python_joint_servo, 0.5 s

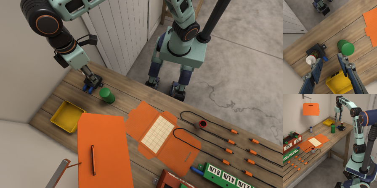R joints 47 26 11 70 -4 84 -7, 445 -343 170, 1 0 -100, 49 87 1, 48. Torso joints 222. Base. Camera 632 -39 668, -32 -13 -94, -30 95 -3
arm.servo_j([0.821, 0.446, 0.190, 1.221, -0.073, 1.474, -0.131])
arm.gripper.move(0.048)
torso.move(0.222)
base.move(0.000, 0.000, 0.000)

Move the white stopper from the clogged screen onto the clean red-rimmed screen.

arm.servo_j([0.880, 0.496, 0.101, 1.139, -0.047, 1.503, 0.033])
arm.gripper.move(0.042)
